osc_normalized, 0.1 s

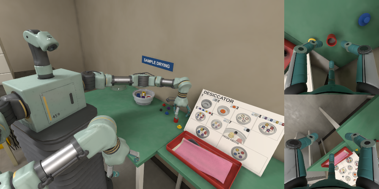R 489 -30 136, -1 39 -92, -1 92 39, 80, tips 0 -48 147, 41 24 147, -42 24 147. L 568 524 60, 0 0 -100, -82 58 0, 69, tips 0 36 147, 31 -18 147, -48 -28 147. Base. Camera 725 -332 616, -42 79 -44, 87 48 3

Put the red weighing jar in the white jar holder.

[0.000, 0.000, 0.000, 0.000, 0.000, 0.000, -0.13, 0.000, 0.000, 0.000, 0.000, 0.000, 0.000, 0.000, 0.000, 0.000, -0.001, 0.001, -0.014, 0.000, 0.000, 0.000, 0.03, 0.000, 0.000, 0.000, 0.000, 0.000, 0.000, 0.000, 0.000, 0.000, 0.000, 0.000, 0.000]
